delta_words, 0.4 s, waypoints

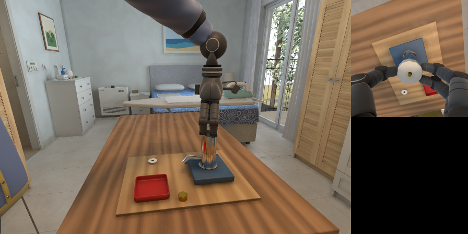R 108 217 564, -1 100 0, -22 0 -97, 47, tips 0 -36 162, 15 34 164, -15 32 159. Base. Camera 1197, 0 28 96, 100 1 0

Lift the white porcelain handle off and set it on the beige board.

R left 8 up 40 away 5 cw 2 close 15t500507496i500495497m500494499 B500500500
